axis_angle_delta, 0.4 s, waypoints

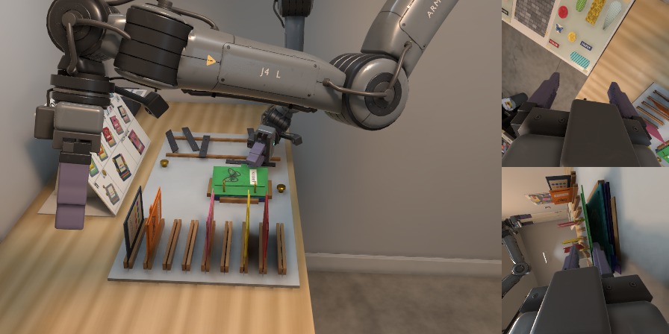R 146 -233 882, 71 66 -24, -12 -23 -97, 29. L 635 266 1177, 25 28 -93, -12 -94 -31, 94. Base. Camera 657 779 1496, -39 -78 -48, -90 43 4

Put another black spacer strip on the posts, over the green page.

right position: -2.8 -5.0 2.4; rotation: -0.66 -0.11 0.74 19.9
base: 0.0 0.0 0.0
